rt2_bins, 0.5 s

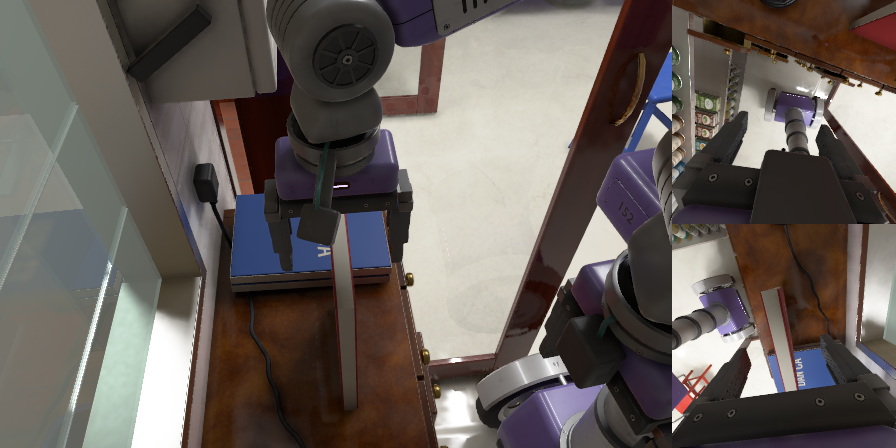R 555 -31 199, 0 0 -100, 99 -13 0, 93. L 399 158 194, 0 0 -100, 0 -100 0, 94. Camera 608 289 595, -10 -66 -74, -98 20 -4

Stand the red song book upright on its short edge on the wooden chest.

0 114 130 163 128 128 128 1 128 128 128 128 128 128 0
